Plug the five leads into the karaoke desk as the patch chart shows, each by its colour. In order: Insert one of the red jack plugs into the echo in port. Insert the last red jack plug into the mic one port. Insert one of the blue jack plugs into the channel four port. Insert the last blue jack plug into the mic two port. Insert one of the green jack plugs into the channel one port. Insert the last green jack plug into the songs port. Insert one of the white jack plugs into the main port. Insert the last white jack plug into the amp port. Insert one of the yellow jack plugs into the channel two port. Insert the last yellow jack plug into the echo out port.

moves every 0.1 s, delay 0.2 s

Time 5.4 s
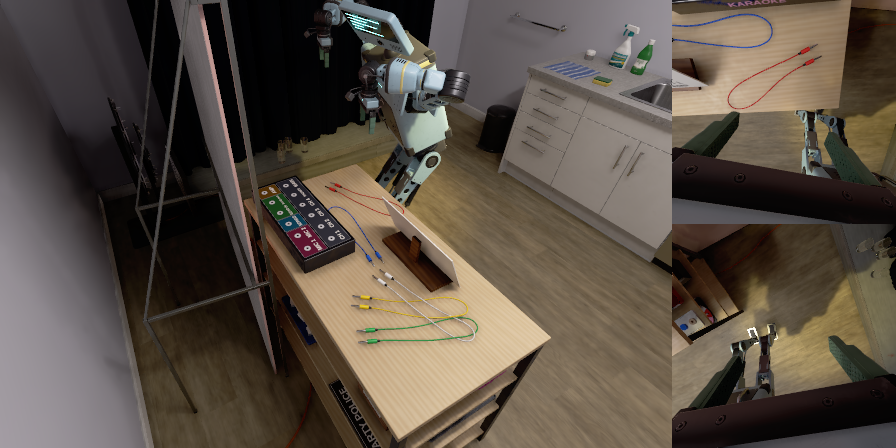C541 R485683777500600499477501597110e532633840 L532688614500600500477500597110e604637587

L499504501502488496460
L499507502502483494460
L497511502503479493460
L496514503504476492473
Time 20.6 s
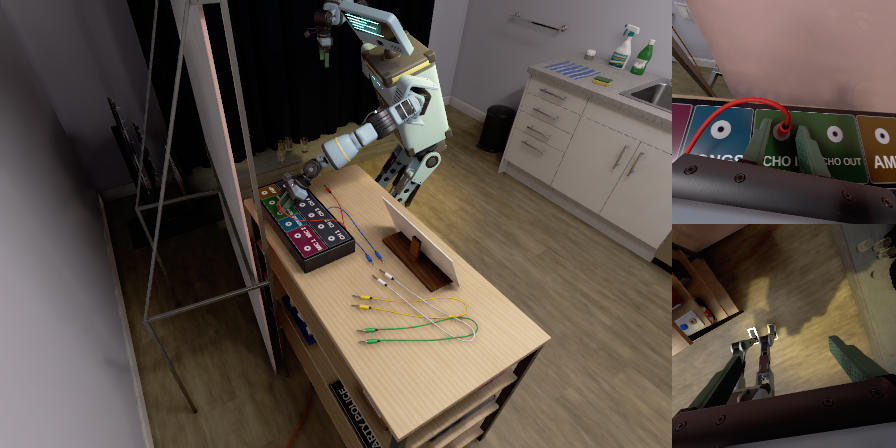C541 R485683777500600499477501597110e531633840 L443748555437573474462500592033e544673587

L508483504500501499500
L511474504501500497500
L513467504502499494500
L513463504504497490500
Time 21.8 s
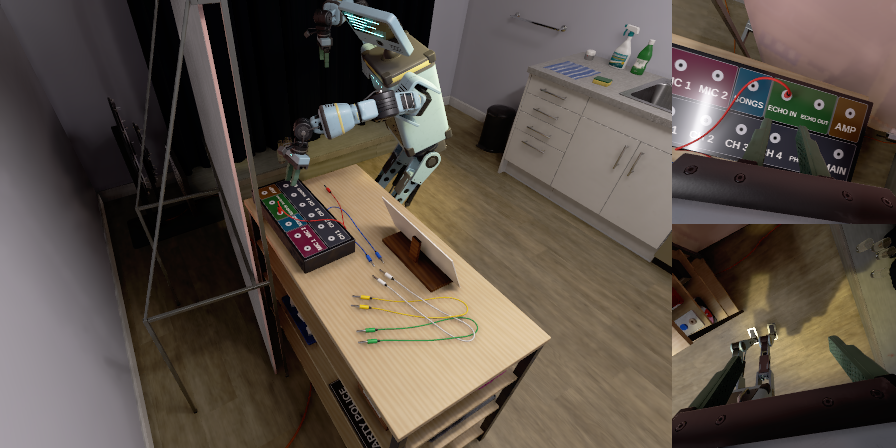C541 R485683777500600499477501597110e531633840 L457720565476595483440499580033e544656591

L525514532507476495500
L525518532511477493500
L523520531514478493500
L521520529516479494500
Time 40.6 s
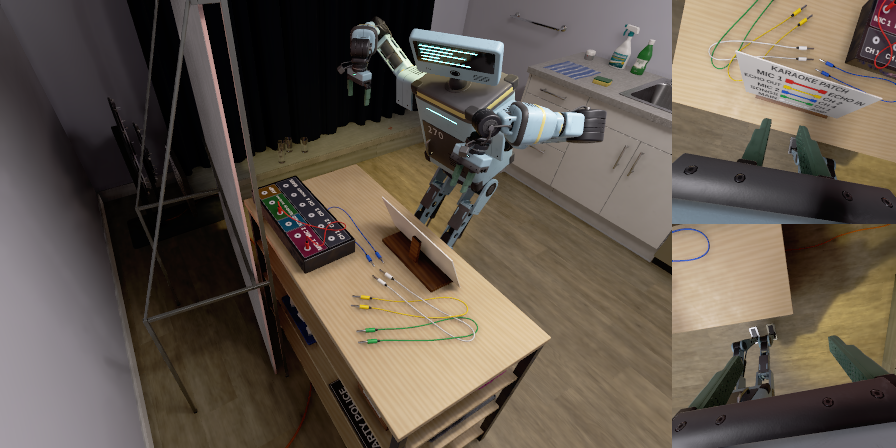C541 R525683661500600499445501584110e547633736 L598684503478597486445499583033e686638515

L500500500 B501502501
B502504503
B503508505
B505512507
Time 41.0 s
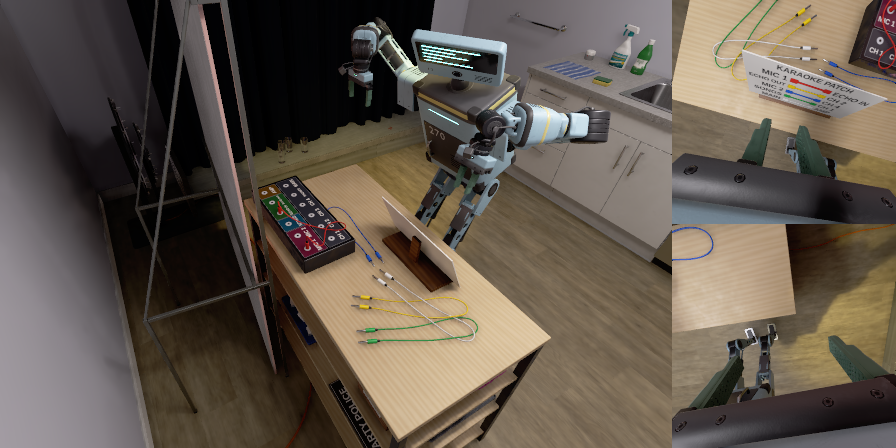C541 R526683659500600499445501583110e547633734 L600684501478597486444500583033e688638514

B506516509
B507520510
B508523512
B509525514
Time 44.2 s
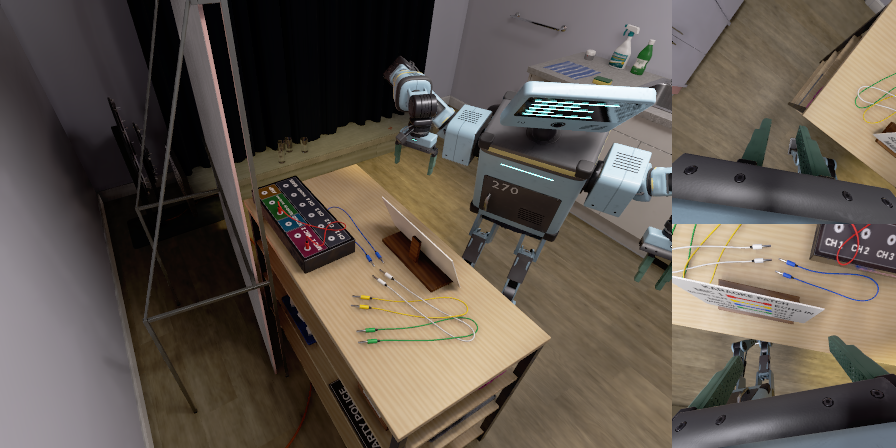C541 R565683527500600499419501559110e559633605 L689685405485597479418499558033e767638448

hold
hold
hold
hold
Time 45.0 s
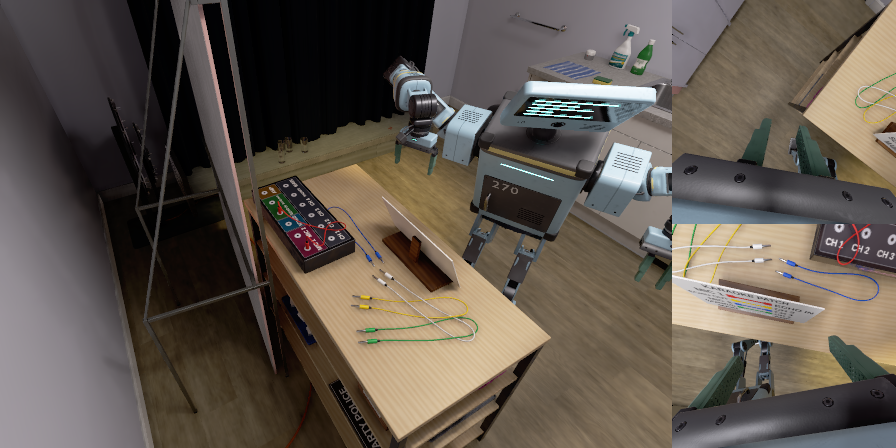C541 R565683527501600499419501559110e559633605 L689684405485597479419500558033e767638448

R488516495506516496460
R486519493507521494460
R486520492506523492472
R487520493506524491500
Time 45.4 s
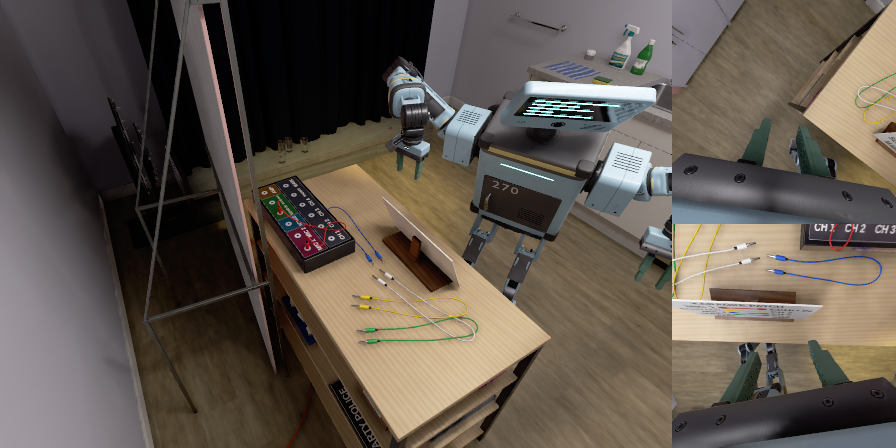C541 R561689525507600505432501574054e558632601 L689684405485597479418500558033e767638448

R488518493505525490500
R488517492504525490500
R489517492503524490500
R490517492503524490500
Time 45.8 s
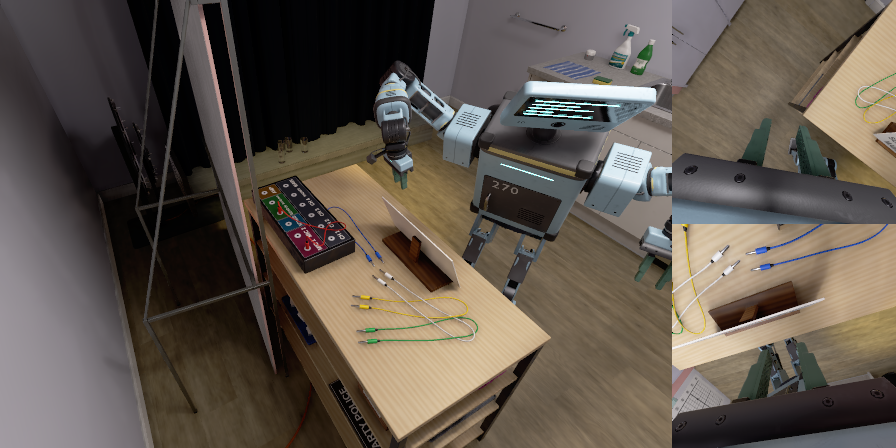C541 R555697522524597508464501593033e554633594 L689684405485597479419500558033e767638448

R489516491502524489500
R489516490500524489500
R489516490499524489500
R489516490498525490500
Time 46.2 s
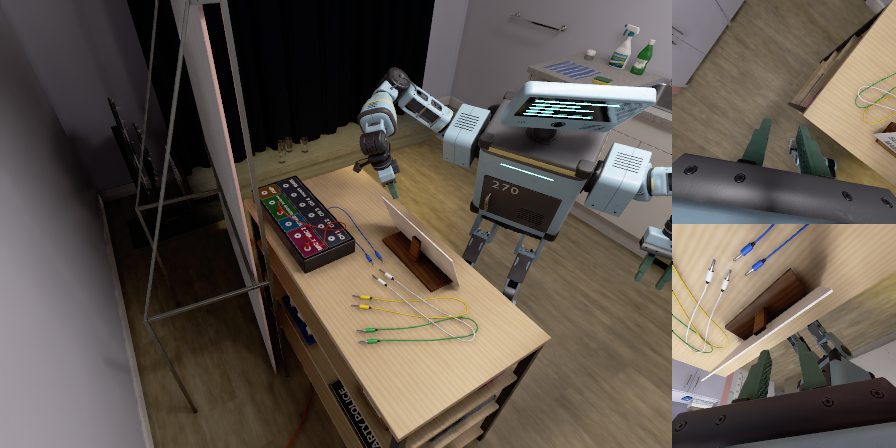C541 R550705518542591500500500600033e551638591 L689684405485597479419500558033e767638448

R489516490497525490500
R489516489496524490500
R489517489495524490500
R490518489494524490500e496519516
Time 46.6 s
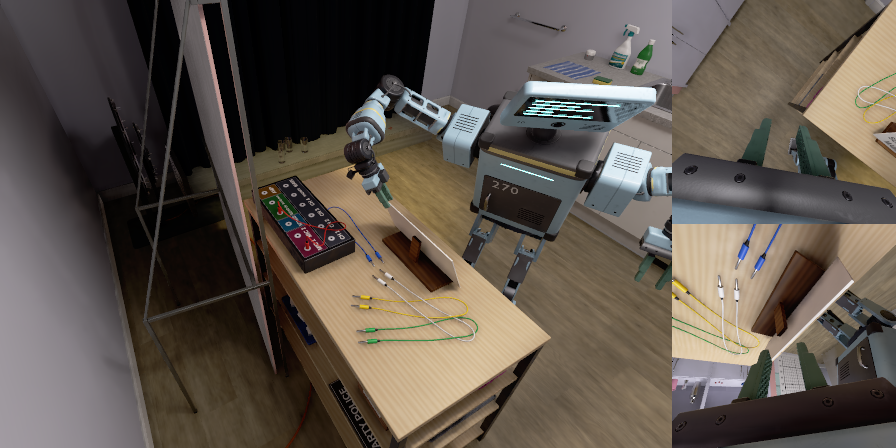C541 R545711514552583479537500593033e547645593 L689684405485597479419500558033e767638448

R491519490493524491500
R491520490493525492500
R491521491492525492500
R492525492491523493500
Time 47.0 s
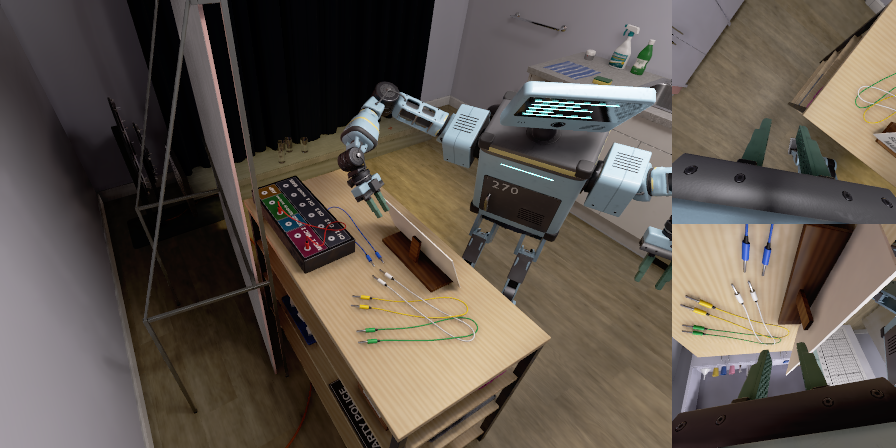C541 R540719509551572453567500574033e545654600 L689685405485597479419499558033e767639448

R494530493491521495500
R496537495493517496500
R499543497495512497500
R502547501497507499500e495516495
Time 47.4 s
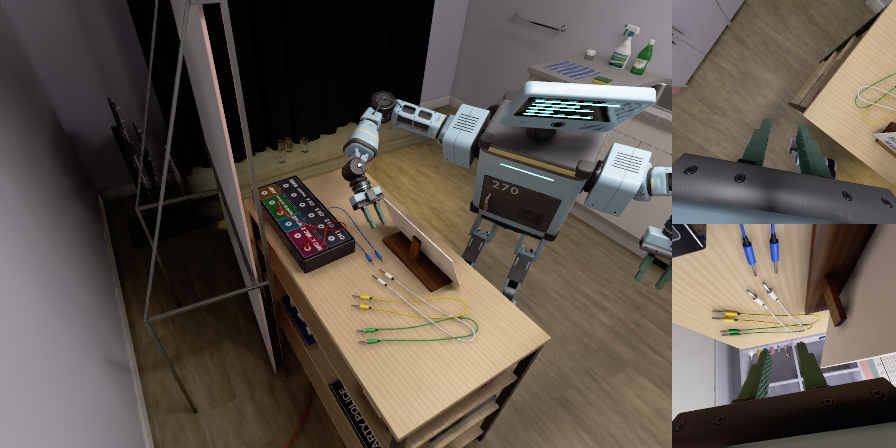C541 R537731506538561430588500547033e545667609 L689684405485597479419500558033e767638448

R506549503e493509488
R508546505e494510486 Le500502499
R509539505500500500500e496511489
R508526504e497510492
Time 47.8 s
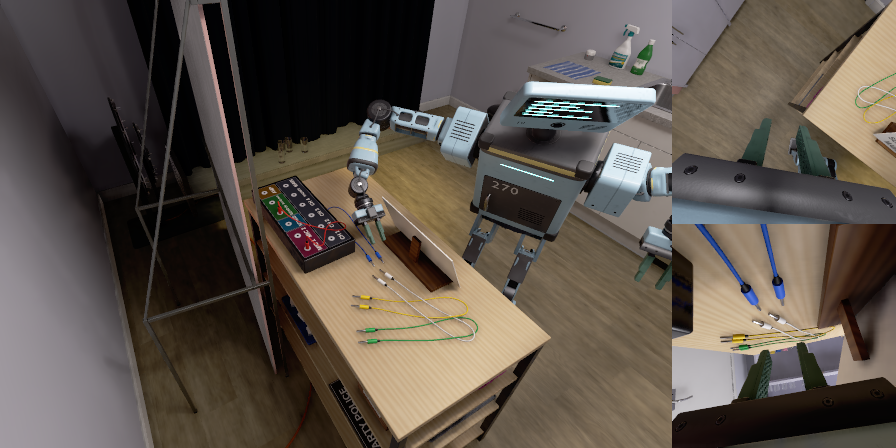C541 R539752507532558425592500539033e543675608 L689685405485597479418500558033e767639448

R506517504e499507498
R503507502e500504500
R501502500e500501500
Re500500500
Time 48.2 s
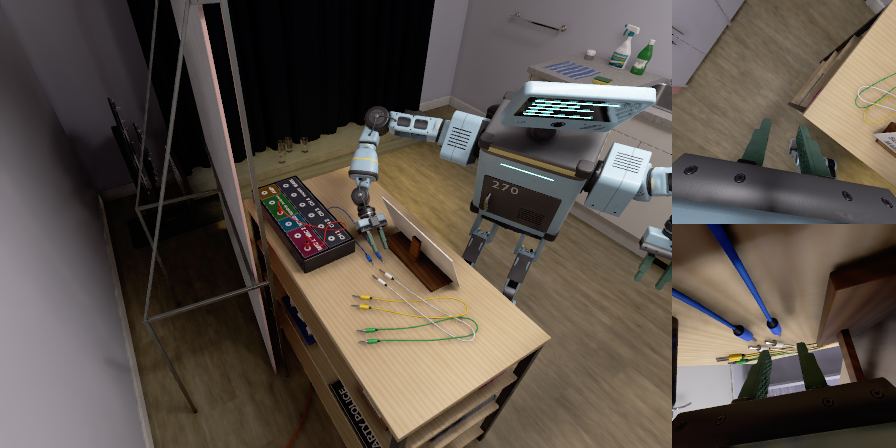C541 R541762509532558425592500539033e542679605 L689685405485597479419500558033e767639448

hold
hold
R498501501500501500500
R496503502
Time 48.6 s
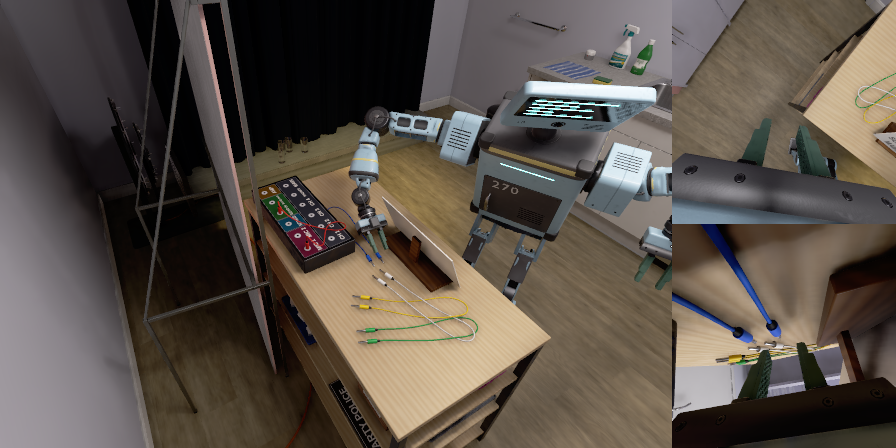C541 R541763509532558425592500539033e542679605 L689685405485597479418500558033e767639447

R495503502
R496503501500501500500
R496503501
R497505501
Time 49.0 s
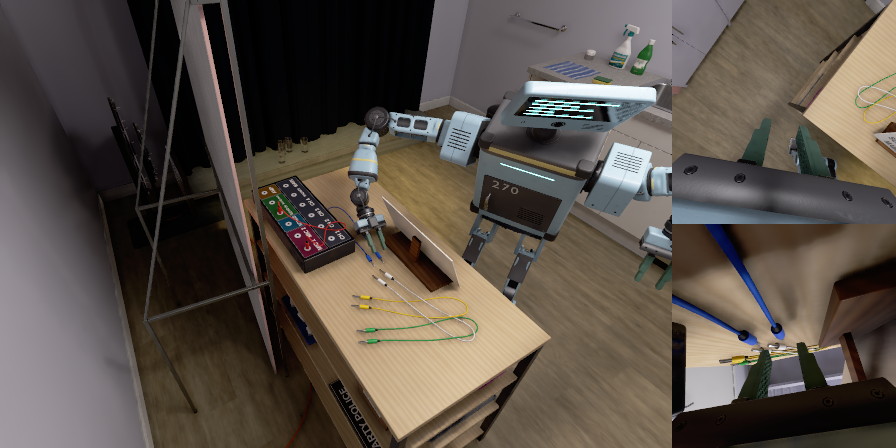C541 R540764509531558424592500538033e542680605 L689684405485597479418500558033e767639448

R499506501
R501506500
R501505500
R500506500
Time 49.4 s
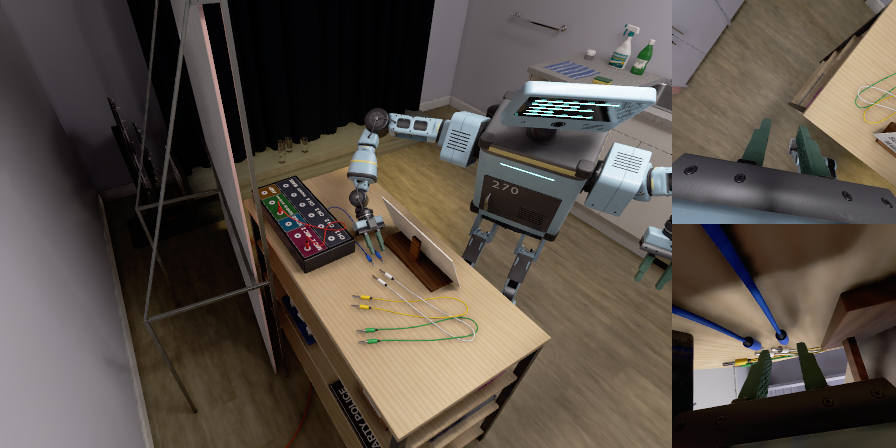C541 R539766510531558424593500538033e541681604 L689684405485597479418500558033e767639448

R500506500
R500506500
R500506500
R499505499
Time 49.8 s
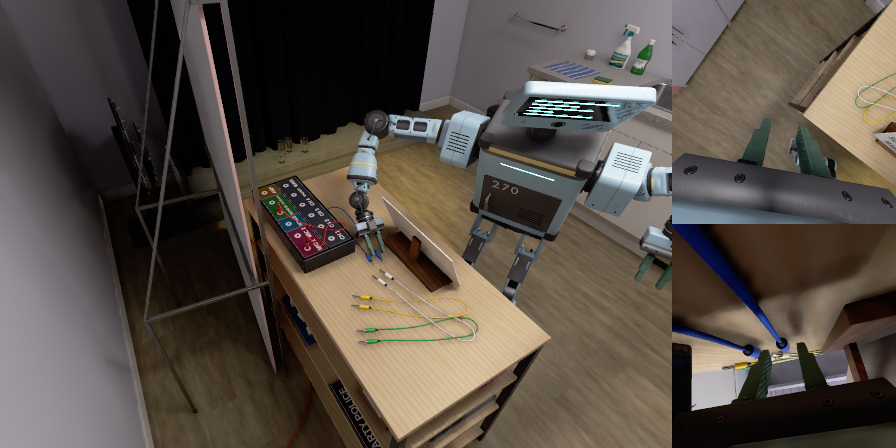C541 R539768510531558424593500538033e541682603 L689684405485597479418500558033e767639448

R500505500
R500506500
R500500500500500500467
hold
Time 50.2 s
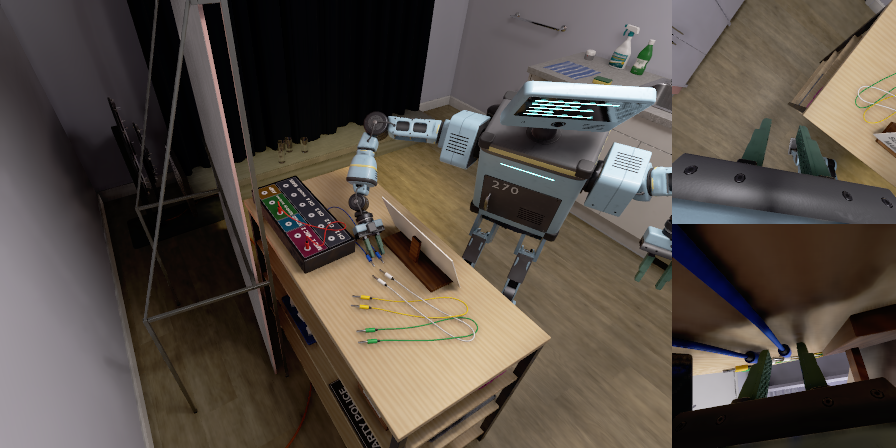C541 R539770509531557424593500538033e541683602 L689684405485597479419500558033e767639448

hold
hold
hold
hold
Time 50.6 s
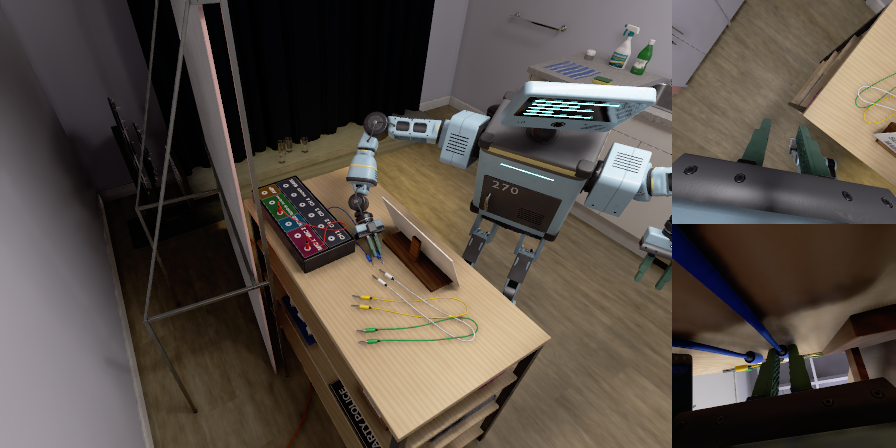C541 R539770509531557424593500538013e541683602 L689684405485597479418500558033e767639448

R499494499
R497487498
R492477496
R487468493
R482461490
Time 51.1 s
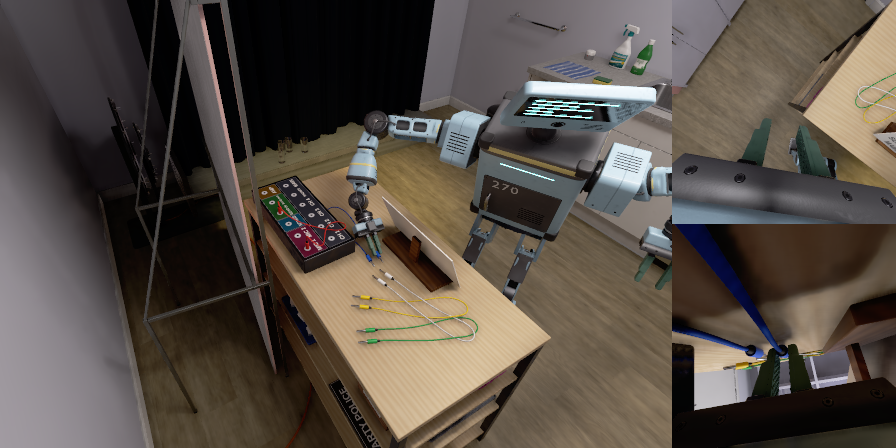C541 R538767509531557424593500538013e541682603 L689684405485597479418500558033e767639448

R478457488501500500500
R477455489503499501500
R477455493506497503500
R477459502510494505500
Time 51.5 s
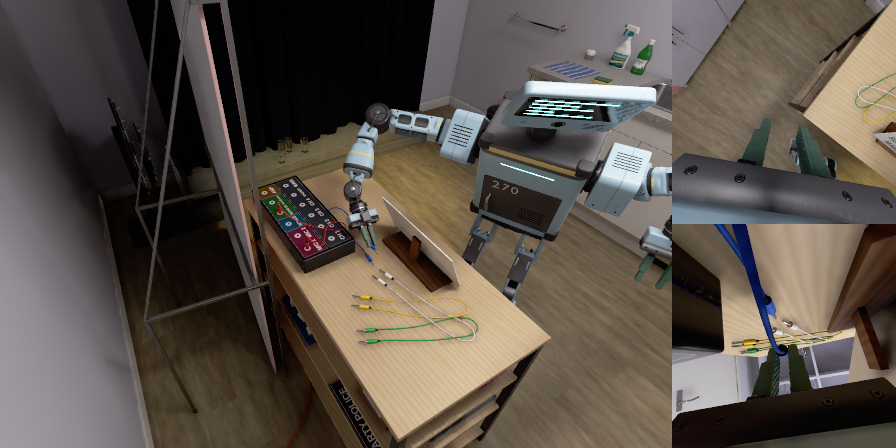C541 R531751505531558424593500538013e541674603 L689684405485597479418500558033e767639448

R476463512514492507500
R474470524518490510500
R471477533520489512500e508462480
R468483539521488513500
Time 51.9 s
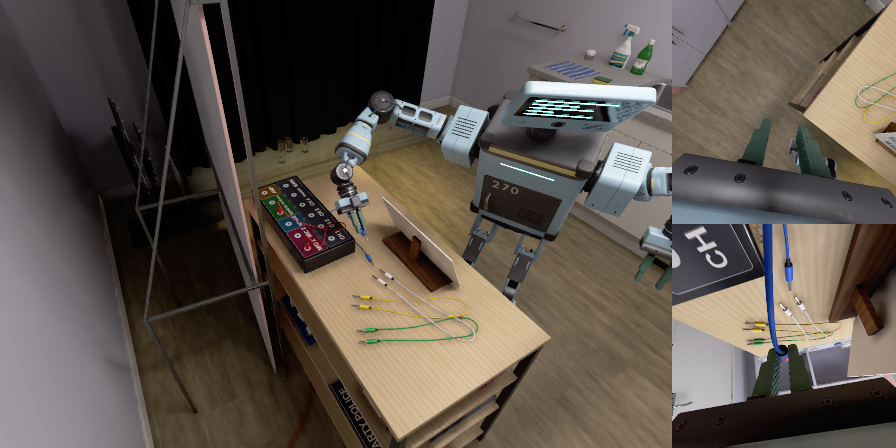C541 R521733506532569436589500545013e543660598 L689684405485597479418500558033e767639448

R466486542521488514500
R465489544520488515500
R464490544519487516500
R464490543519487516500
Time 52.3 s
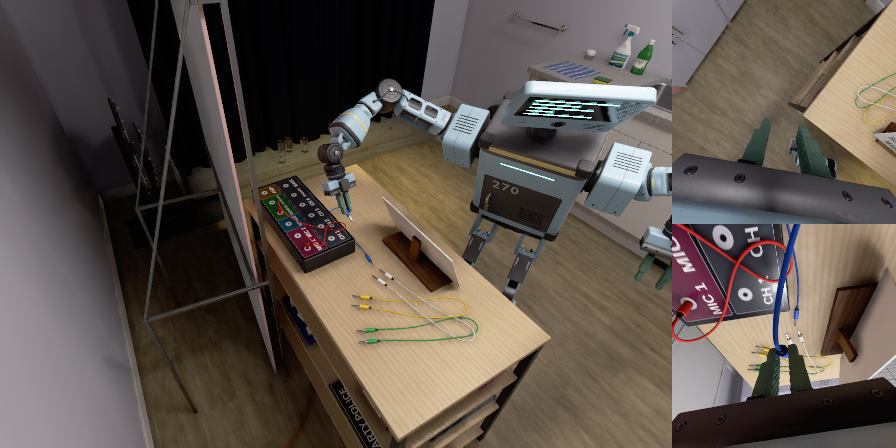C541 R508724521525590465580501559012e546647591 L689685405485597479418500558033e767639448

R464490543518487517500
R463489542517487518500e507486493
R462489542516487519500e508486495
R462491541515488520500
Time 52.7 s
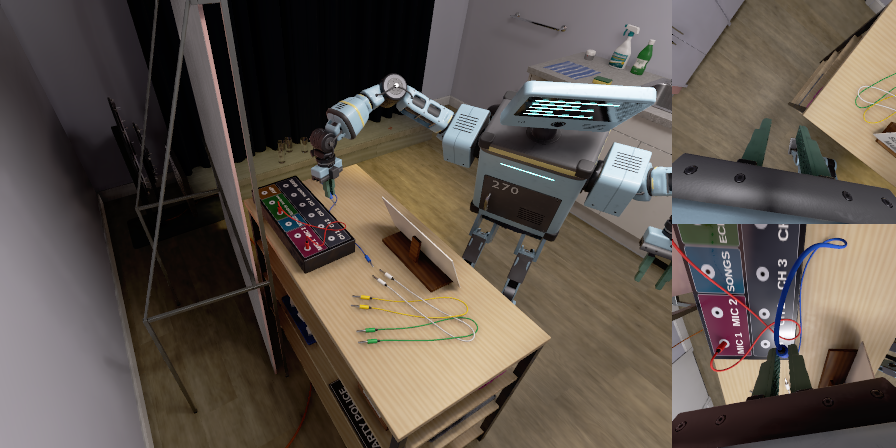C541 R492720540506600494568500573012e549640588 L689685405485597479418500558033e767639448

R463495540514488520500
R467504534513487520500
R472515529512488520500e502497501
R480528519510490517500e497504498
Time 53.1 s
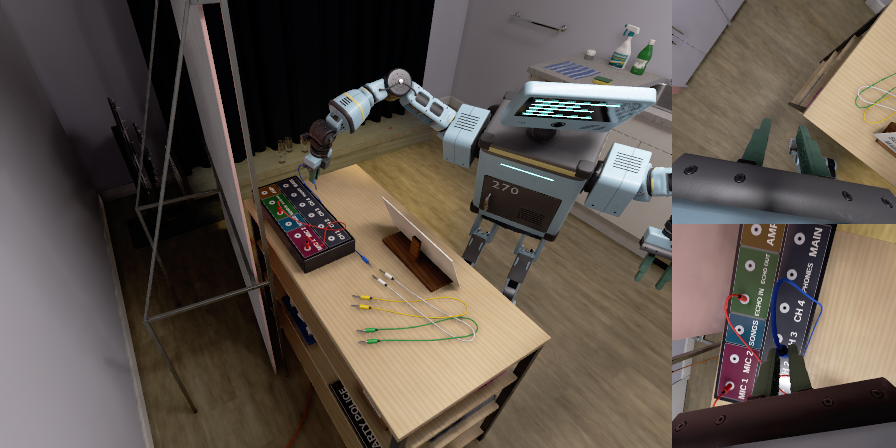C541 R476715558476596514554501584012e552635587 L689684405485597479419500558033e768639448

R486538511507492513500e493508489
R493543505504494508500e490513486
R498540502502497504500e488518493
R500530500e490517498
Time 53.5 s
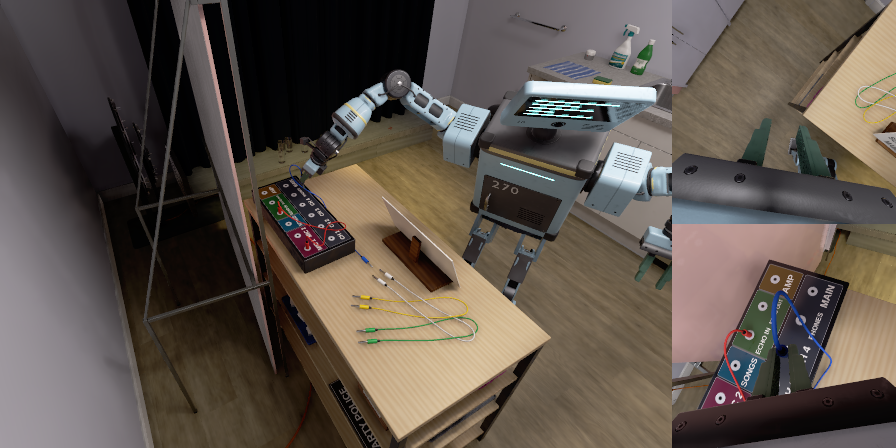C541 R467725567451584523541500591012e551636586 L689684405485597479418500558033e768639448

R500519500
R500509500
hold
hold
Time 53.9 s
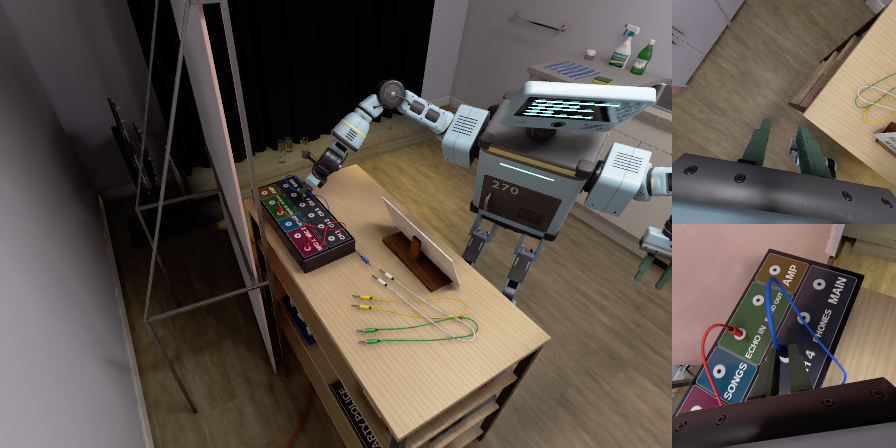C541 R466739568447582523539499592012e547643583 L689684405485597479418500558033e767639448

hold
R499503499
R499506498
R498508498
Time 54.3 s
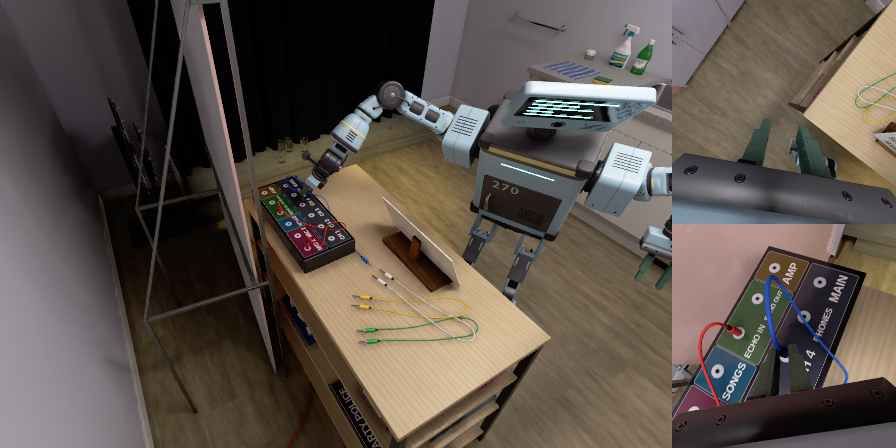C541 R466739568447582523539500592012e547643583 L689684405485597479418500558033e767639448

R498509499
R499509500
R500508499
R500507499
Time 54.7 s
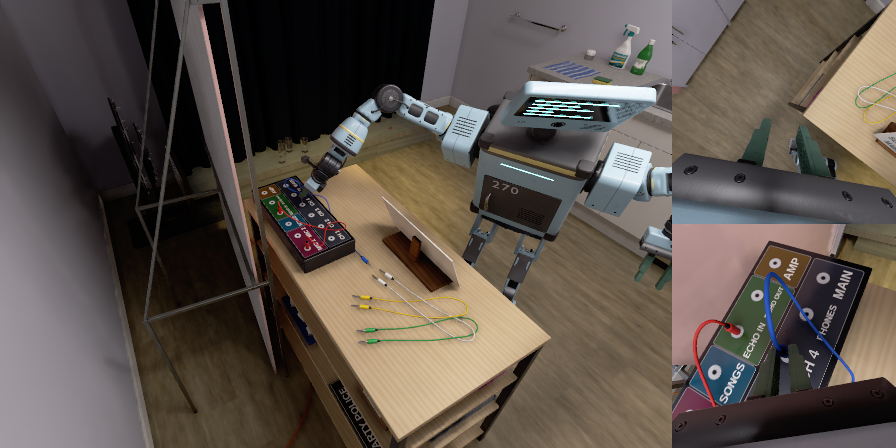C541 R465743567447582523539499592012e545645582 L689684405485597479418500558033e767639448

R500506500
R500505500
hold
R500502500
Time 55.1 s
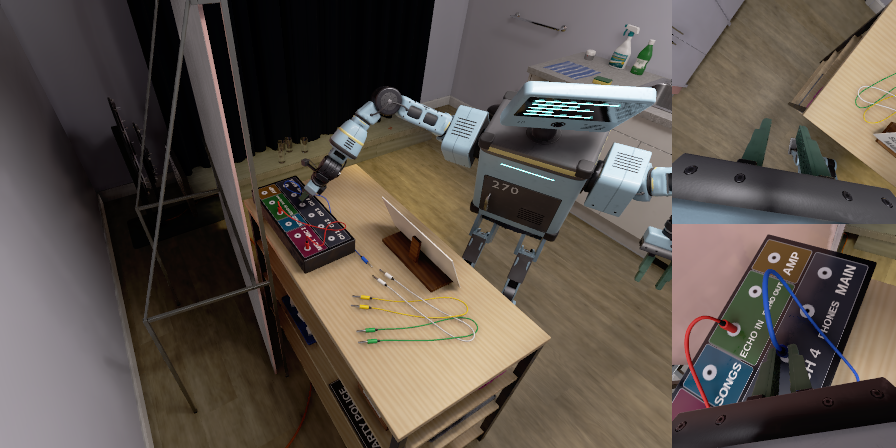C541 R465746567447582523539500592012e544647581 L689684405485597479419500558033e767639448

hold
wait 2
R500501500
R500504500
R499507500
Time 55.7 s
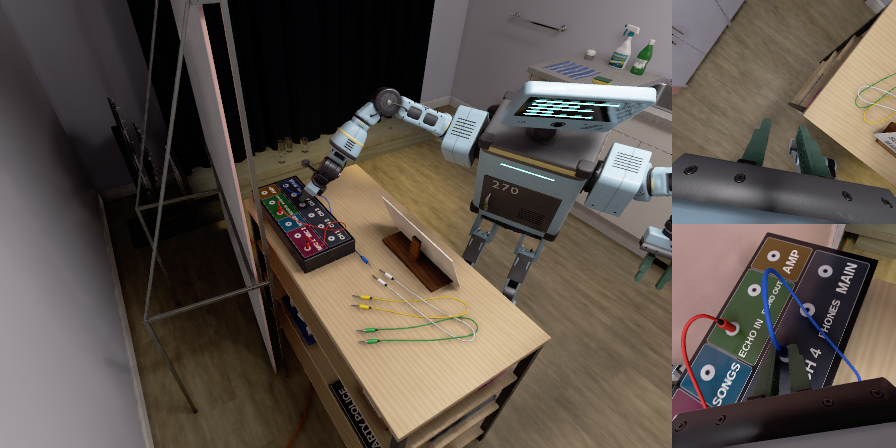C541 R465747567447582523539499592012e544648581 L689684405485597479418500558033e767639448

R499509500
R499511500499500500500
R499512500
R499511499
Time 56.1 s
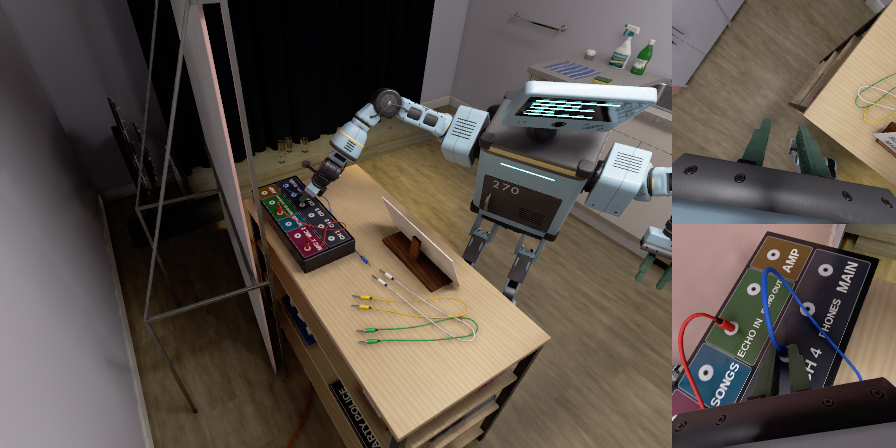C541 R465748567447582523539499592012e544649580 L690684405485597479418499558033e768639448

R499514500
R499517500499499499500
R499519500
R499519499
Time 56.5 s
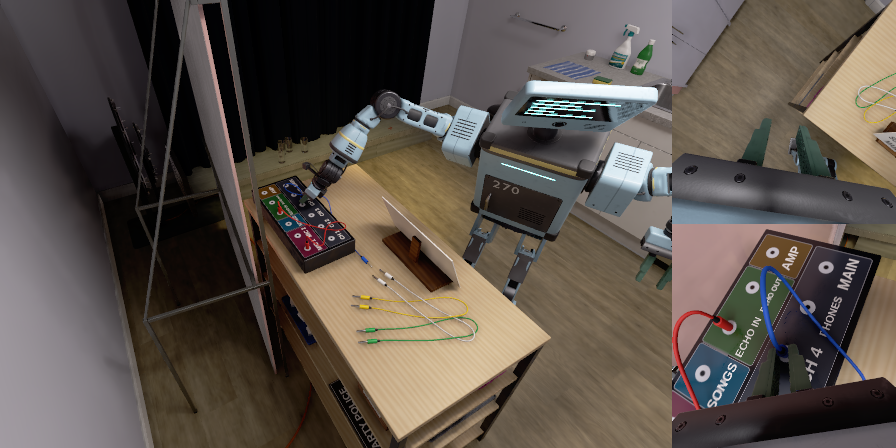C541 R465749567446581523539500592012e543650579 L690685405484597479419499558033e767639447

R499515499
R499514499
hold
hold
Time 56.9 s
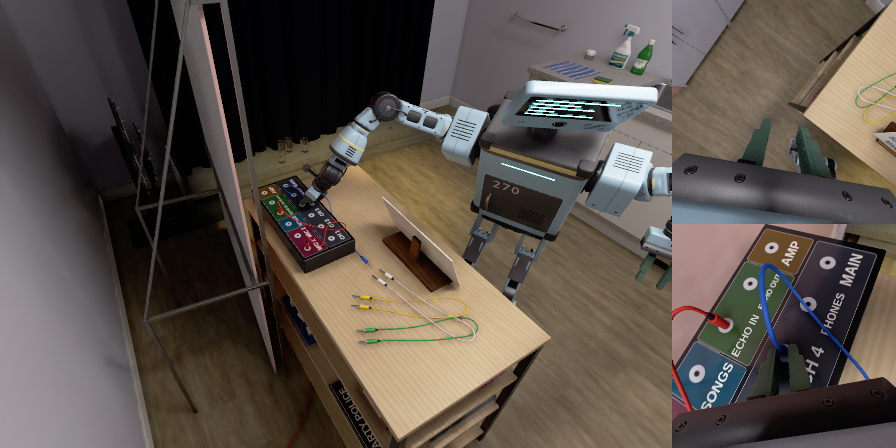C541 R465752567446581523539500592012e542651578 L690685405484597479419499558033e767639447

R499509499
R499504499
R499501499
R499499499
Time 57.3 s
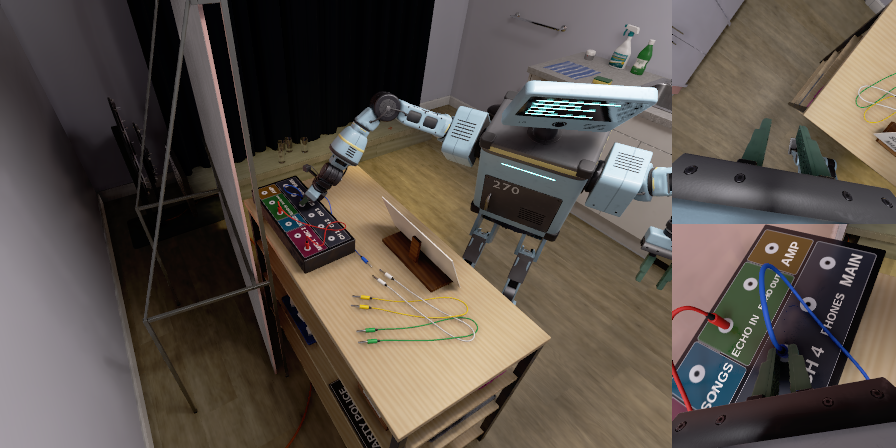C541 R465752567446581523539500592012e542651578 L690685405484597479418499558033e767639447

hold
hold
R500500500500500500500
hold
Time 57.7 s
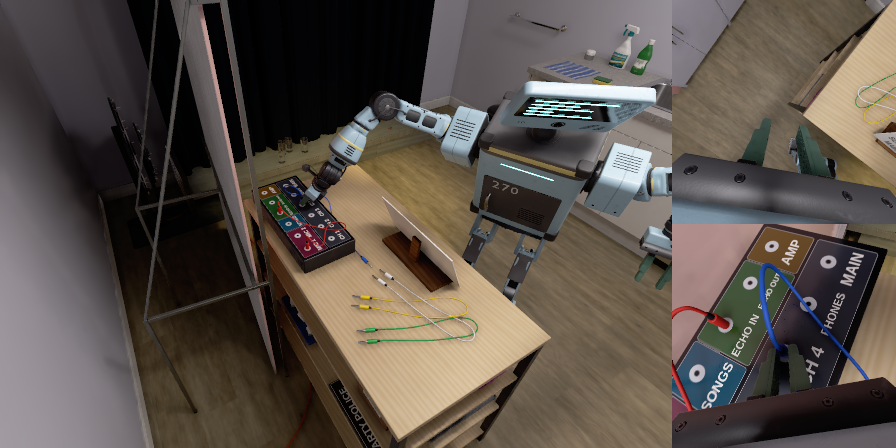C541 R465752567447582522539500592012e543651579 L689684405485597479418500558033e768639448

hold
hold
R500500500500500500520
hold
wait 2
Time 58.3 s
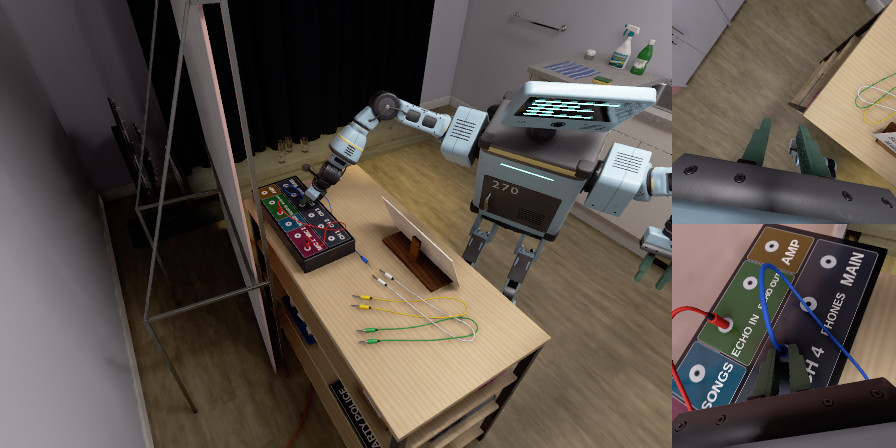C541 R465752567447582522539500592015e543651579 L689684405485597479418500558033e768639448

R500500500500500500494
R502496499
R504489498
R507479496500500498500
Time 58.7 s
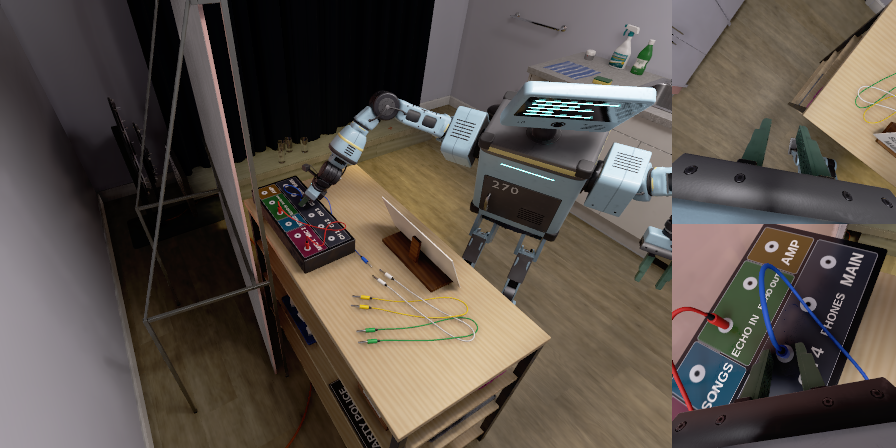C541 R465752567447582522539500592026e543651579 L689684405485597479418500558033e767639448

R511470496499500496500
R513462495497501493500
R514457494495502488500
R515460490493504483500
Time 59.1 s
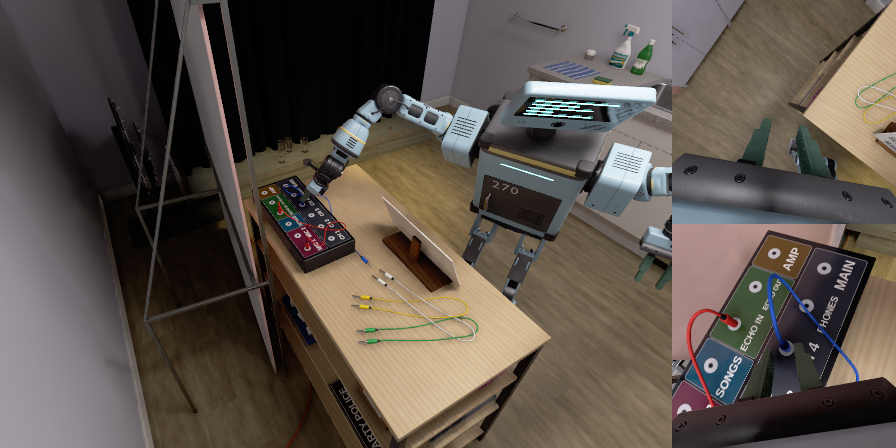C541 R468743566449583522539500592026e546644582 L689684405485597479418500558033e767639448

R517464485492505481500
R522473479492506483500
R527481472493507487500
R531492467496508492500
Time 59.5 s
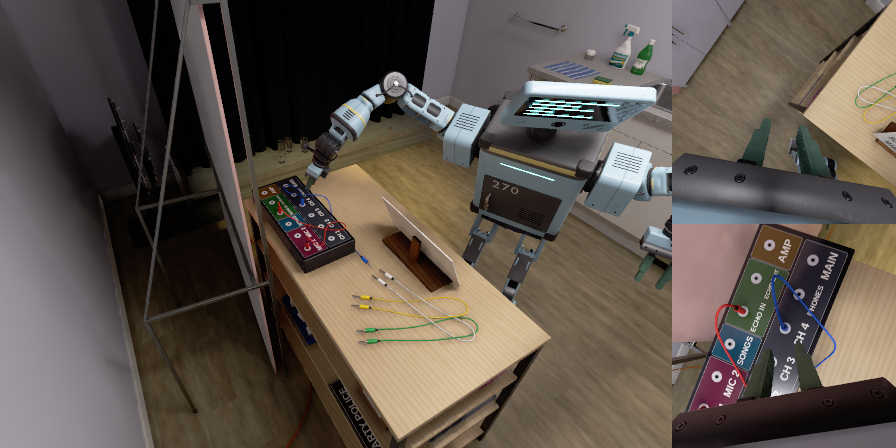C541 R475725562469594515543500590026e550640593 L689684405485597479419500558033e768639448

R533499464498509496500
R534506462498509497500
R535509461497509496500
R536512460496509494500e497502486
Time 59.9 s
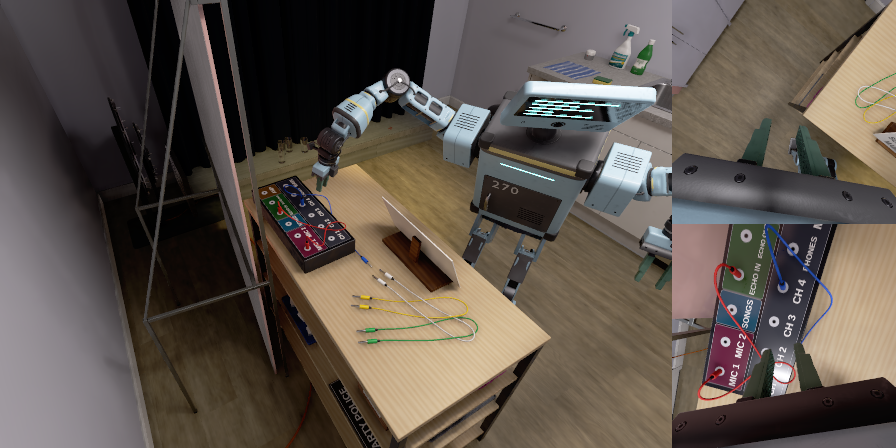C541 R488721548483598511553500585026e551637589 L689684405485597479418500558033e767639448

R536512459494509492500
R536512459491509490500
R536512459489509489500
R536515459489509489500
